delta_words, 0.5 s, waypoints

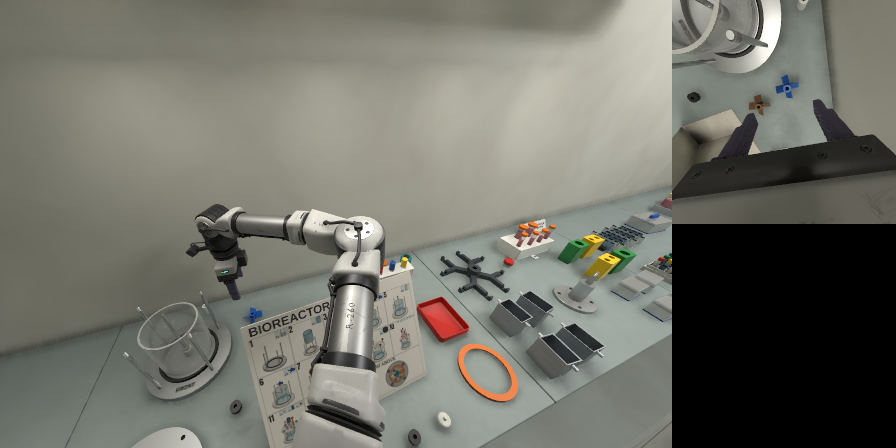R -293 520 451, 0 100 -1, -26 1 97, 78. Base. Camera 695, 0 56 83, 100 0 0

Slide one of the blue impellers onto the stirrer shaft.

R right 8 down 43 away 7 tipaway 0 B500500500
